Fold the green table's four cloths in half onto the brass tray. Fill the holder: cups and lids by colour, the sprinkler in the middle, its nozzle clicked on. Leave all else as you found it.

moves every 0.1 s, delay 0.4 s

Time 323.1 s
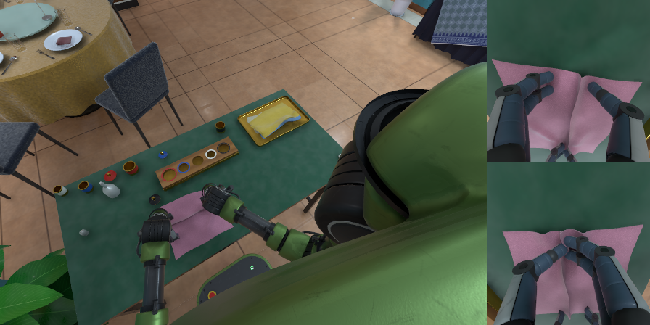C561 R471723323501600499549498413000t500490643i512501645m488500645e552657264 L428723299501600499451501587052t500538645i512468646m488468646e449657199 E468560

hold
Lt500499501
hold
hold
L500501500499500500500t500499500
L499502501
L499503502
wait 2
Lt500501500
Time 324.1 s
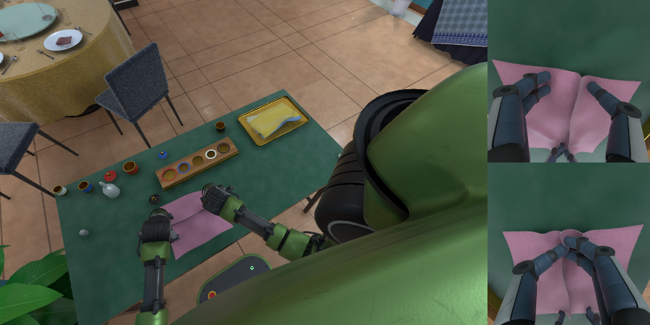C561 R471723323501600499549498413000t500490643i512501645m488500645e552657264 L428723299501600499451501587054t500537646i512465646m488465647e449657199 E468560

hold
Lt500502500
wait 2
Lt500496500i500505500m500505500
hold
Lm500505500
Lt500496500i500505500m500505500
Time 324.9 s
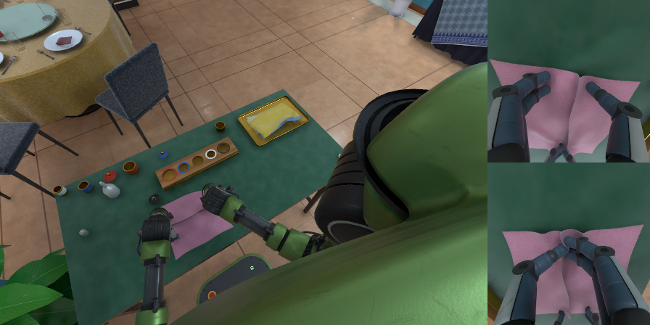C561 R471723323501600499549499413000t500490643i512501645m488500645e552657264 L427723299500600499451501587053t500535645i512465646m488465647e449657200 E468560

Lt500496500i500505500m500505500
Lt500500501i500505500m500505500
Li500505500m500505500
Li500505500m500505500
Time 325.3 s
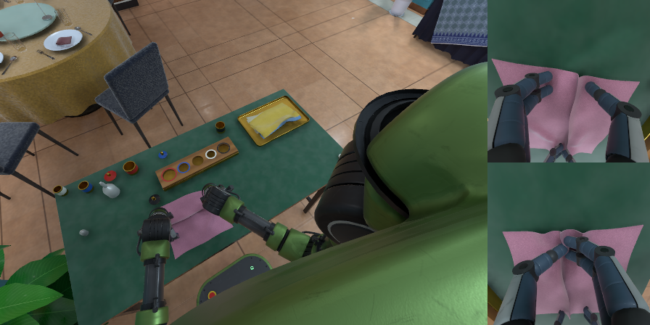C561 R471723323501600499549498413000t500490643i512501645m488500645e552657264 L427723300500600499451501587048t500534645i512468647m488469647e449657200 E468560

L500503499i500505500m500505500
Li500505500m500505500
Li500505500m500505500
Li500505500m500505500
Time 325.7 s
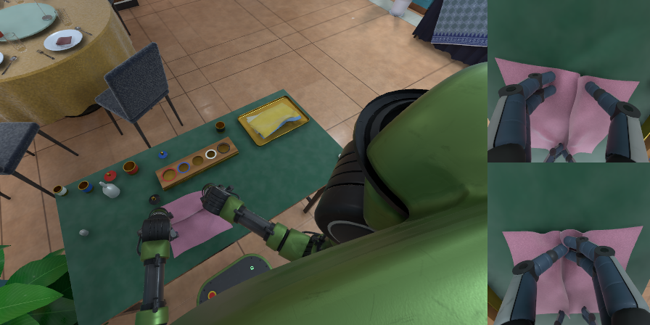C561 R471723323501600499549498413000t500490643i512501645m488500645e552657264 L427723300500600499451501587044t500534646i512472647m488473647e449657200 E468560

Li500506500m500505500
L500502499m500505500
Li500507500m500506500
Li500501500m500506500
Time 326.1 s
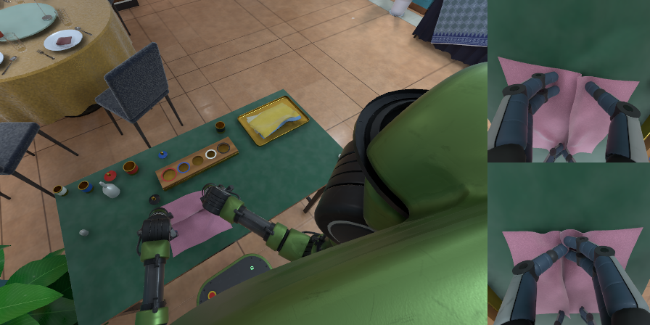C561 R471723323501600499549499413000t500490643i512501645m488500645e552657264 L427723300500600500451501587039t500534646i512476647m488480647e449657200 E468560

Li500500499m500506500
L500503500m500506500
Lm500506499
Lm500506500
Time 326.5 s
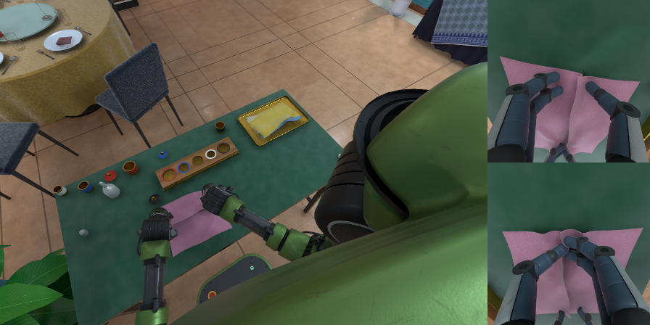C561 R471723323501600499549499413000t500490643i512501645m488500645e552657264 L427723299501600499451501587035t500535646i512478648m488486647e449657200 E468560

Lm500506500
Lm500505500
L500502499t500497499i500502499m500502499
Lt500487496i500510497m500509495
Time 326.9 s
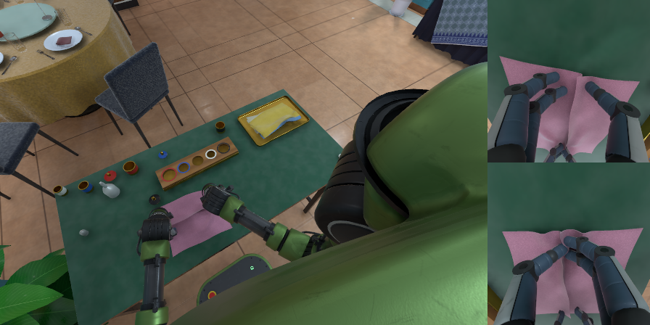C561 R471723323501600499549499413000t500490643i512501645m488500645e552657264 L427723300500600499451501587031t500534646i512478647m488492647e449657200 E468560

Lt500477493i500516495m500515492
Lt500474491i500518493m500517490
L501501500t500481493i500515495m500514493
L501501500t500485495i500510497m500512495
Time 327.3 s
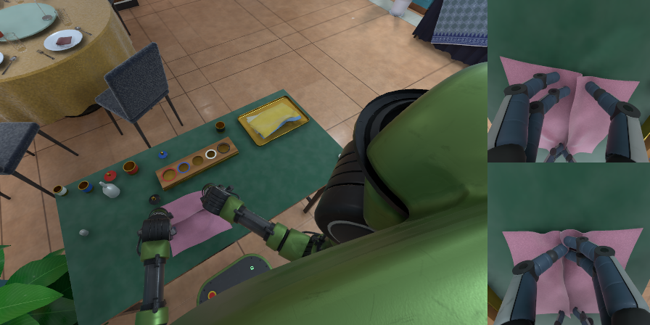C561 R471723323501600499549499413000t500490643i512501645m488500645e552657264 L427723300500600499451501587028t500534646i512479646m488497646e449657200 E468560

L500502500
L500503500t500486495i500504500m500513494
Lt500485494i500504499
Lt500485494i500505499
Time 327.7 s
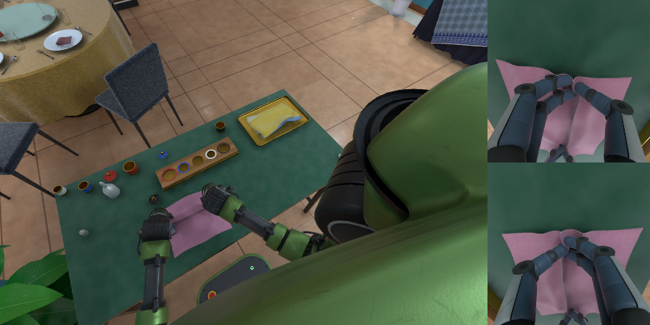C561 R471723323501600499549498413000t500490643i512501645m488500645e552657264 L428724299501600499451501587000t500516641i512498640m488505642e449657200 E468560

Lt500485494i500505498
hold
Lt500484494i500505498
hold
hold
Lt500484493m500514492
Li500506497
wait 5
L501502499
hold
L501503499
hold
hold
hold
hold
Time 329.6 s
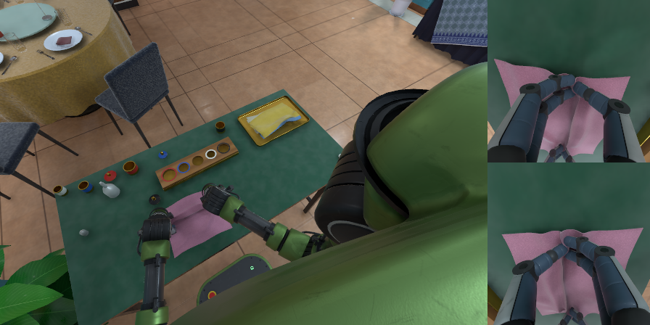C561 R471723323501600499549498413000t500490643i512501645m488500645e552657264 L427724300500600499451501587000t500515642i512500641m488504644e449657200 E468560

hold
R499495499 L502496500
R498488498 L503489500
R497478498 L502479501
R498471499501499501500 L501471502501499500500
R498467501502499501500 L500466501
R497465503502499502500 L500465501502498501500
R497465505502499502500 L499465502
R496465507502499502500 L499466503502498502500
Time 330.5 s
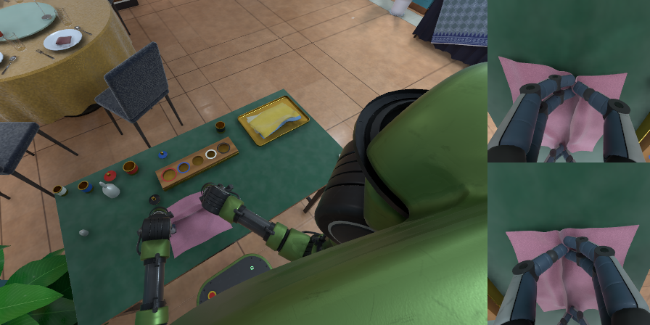C561 R471720322501600499550498413000t500490643i512501645m488500645e553657264 L428721299501600499451501587000t500515642i512500641m488504644e449657200 E468560

R495466508503498501500 L498466505502499502500
R494467509503499501500 L497466506503499502500
R493468511503499501500 L495467508
R492469513503499502500 L493469510503499501500
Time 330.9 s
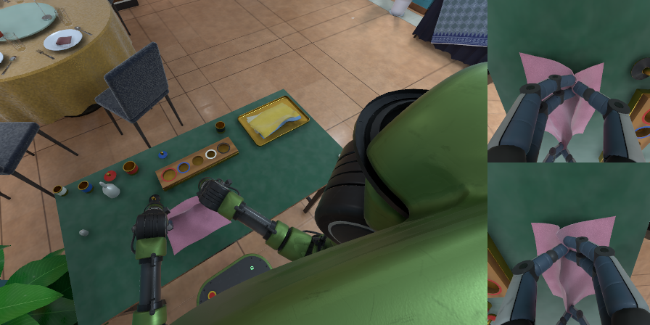C561 R469709324499600501551501414000t500490643i512501645m488500645e553657264 L428709300500600501449499586000t500515642i512500641m488504644e449657200 E468560

R491471515 L492471513503499501500
R490472517502500502500 L491473515503499502500
R489475518502500501500 L490475516
R490478517503500501500 L490478515502500502500
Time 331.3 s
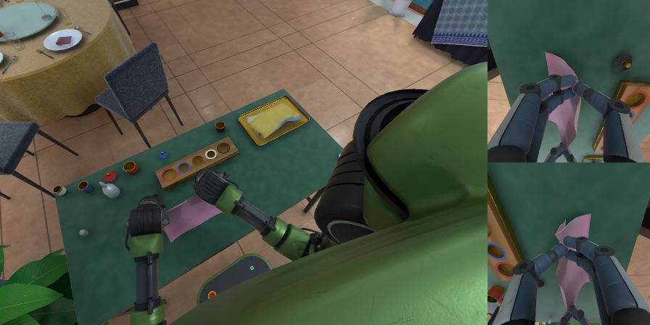C561 R468698327497600504552505415000t500490643i512501645m488500645e551657265 L427698302498600504448496585000t500515642i512500641m488504644e449657201 E468560

R492483513 L492483513
R495488509502500501500 L495488509
R497493504
hold
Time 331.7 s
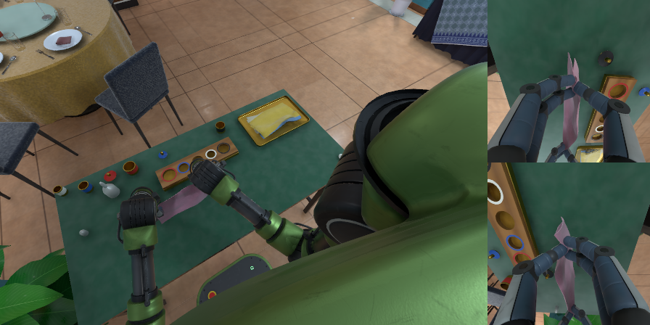C561 R464688333495600507552508415000t500490643i512501645m488500645e545658268 L424689307496600507447492585000t500515642i512500641m488504644e448658207 E468560

hold
hold
hold
hold
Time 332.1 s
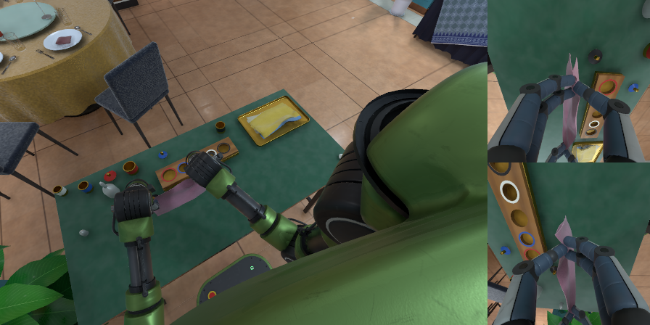C561 R462684336495599509552510415000t500490643i512501645m488500645e542658270 L421684311495600508448491585000t500515642i512500641m488504644e448658211 E468560

hold
hold
hold
hold
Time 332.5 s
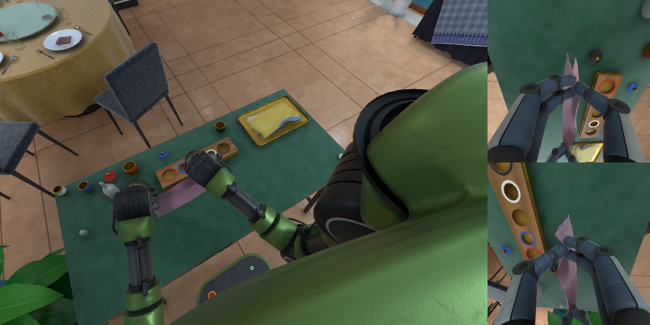C561 R461683337495599509552510415000t500490643i512501645m488500645e541658271 L421684311495600508448491585000t500515642i512500641m488504644e448658212 E468560

hold
hold
hold
hold
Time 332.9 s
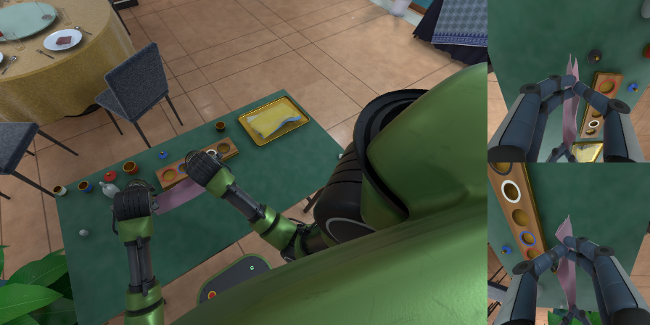C561 R461683337495599509552511415000t500490643i512501645m488500645e541658271 L421684311495600508448491585000t500515642i512500641m488504644e448658211 E468560

hold
hold
hold
hold
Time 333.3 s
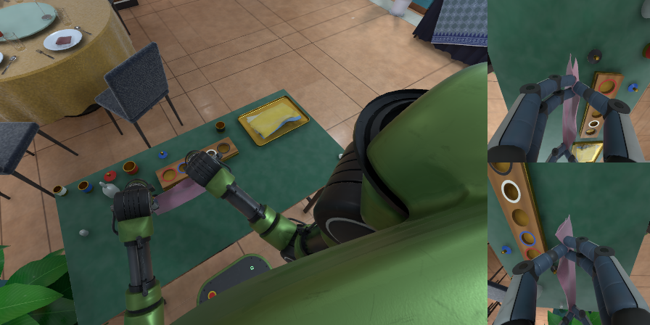C561 R462684337495599509552510415000t500490643i512501645m488500645e541658271 L421684311495600508448491585000t500515642i512500641m488504644e448658211 E468560

hold
B500499500
B500494500
B500487500
B500480500
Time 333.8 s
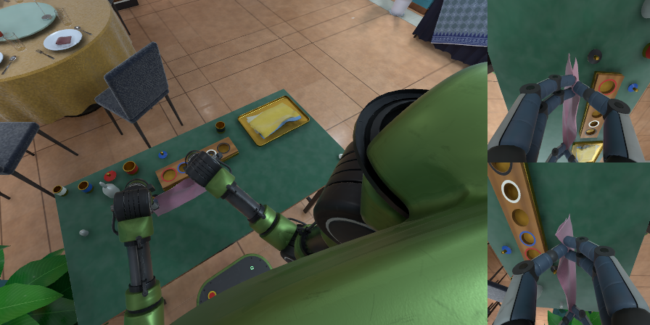C561 R462684337495599509552510415000t500490643i512501645m488500645e541658271 L421684311495600508448491585000t500515642i512500641m488504644e448658211 E468560

B500473499
B500466499
B500459500
B500454500
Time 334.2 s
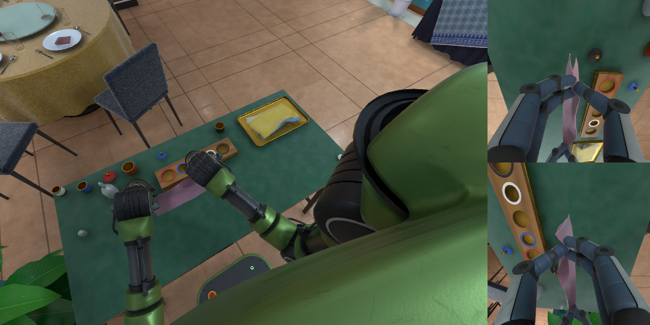C560 R462683337495599509552510415000t500490643i512501645m488500645e543658272 L422684312496600508448491585000t500515642i512500641m488504644e449658212 E468560

B500449499
B500444499
B500439499
B500436499
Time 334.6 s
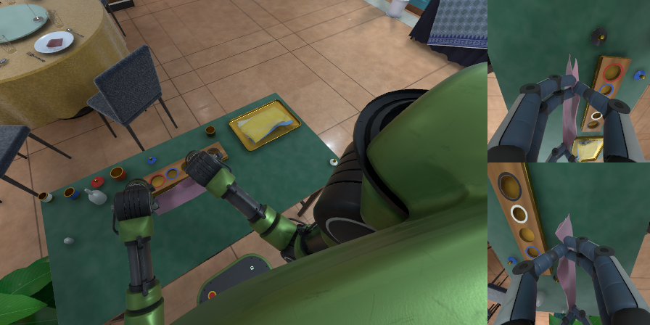C561 R462684337495599509552510415000t500490643i512501645m488500645e542658271 L422684312495600508448491585000t500515642i512500641m488504644e448658212 E468560

B499433499
B499431499
B500430499
B500430499
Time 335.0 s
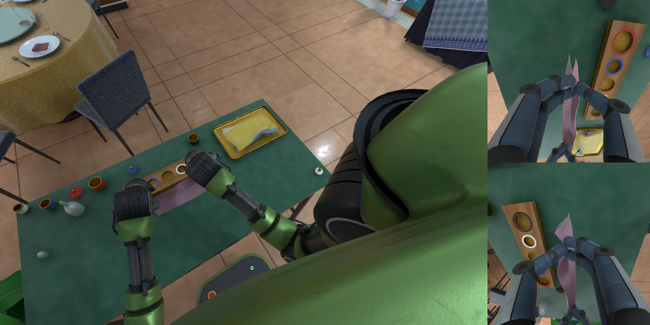C561 R462684337495599509552510415000t500490643i512501645m488500645e542658271 L422684311495600508448491585000t500515642i512500641m488504644e448658212 E468560

B500430499
B500430499
B500432499
B500435499
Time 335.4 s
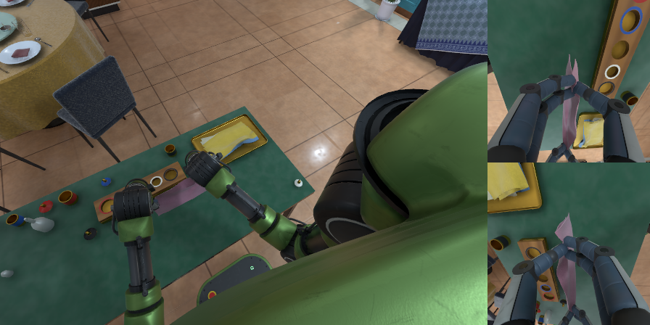C561 R461683337495599509552511415000t500490643i512501645m488500645e541658271 L421684311495600508448491585000t500515642i512500641m488504644e448658212 E468560

B500438499
B500441499
B500446499
B500451500
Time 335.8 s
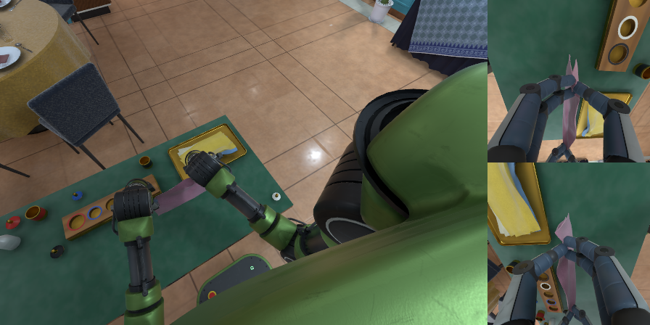C561 R461684337495599509552510415000t500490643i512501645m488500645e541658270 L421684311495600508448491585000t500515642i512500641m488504644e448658211 E468560

B500457500
B500463499
R499499498 B500470499
B500476500
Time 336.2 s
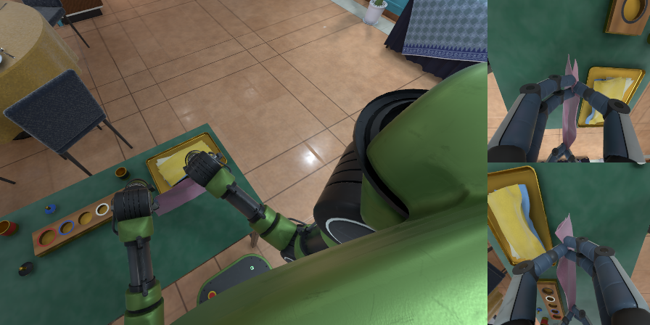C561 R461684336494599509552511415000t500490643i512501645m488500645e541658270 L421684311495600508448491585000t500515642i512500641m488504644e447658211 E468560

B500483500
B500490500
hold
hold
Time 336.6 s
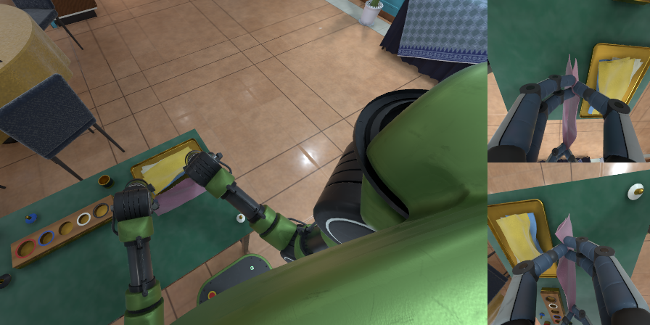C561 R461684336494599509552510415000t500490643i512501645m488500645e540658270 L421684311495600508448491585000t500515642i512500641m488504644e447658211 E468560

hold
hold
L501499500
hold
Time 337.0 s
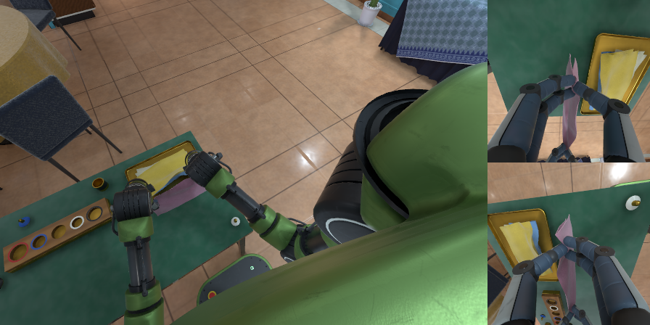C561 R461684336494599509552510415000t500490643i512501645m488500645e540658270 L421684311495600508448491585000t500515642i512500641m488504644e447658211 E468560

hold
hold
hold
R495498506 L495498506501500500500
